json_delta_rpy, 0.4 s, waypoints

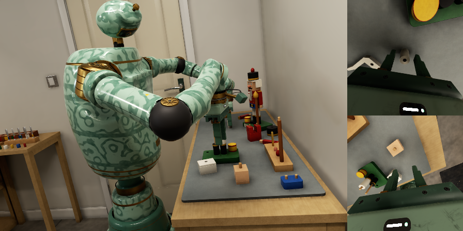R 403 -152 968, 0 0 -100, -27 -96 0, 38. L 445 460 842, 0 -1 -100, 0 -100 1, 50. Base. Camera 425 -958 1255, -19 95 -23, 97 16 -15

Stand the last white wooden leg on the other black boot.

{"right": {"position": {"x": -0.1, "y": 0.0, "z": 0.0}}, "left": {"position": {"x": -0.7, "y": 0.0, "z": -0.7}, "rotation": {"roll": 0.0, "pitch": -0.5, "yaw": 0.0}, "grip": 0.09}, "base": {"forward": 0.0, "left": 0.1, "turn_left": 0.0}}
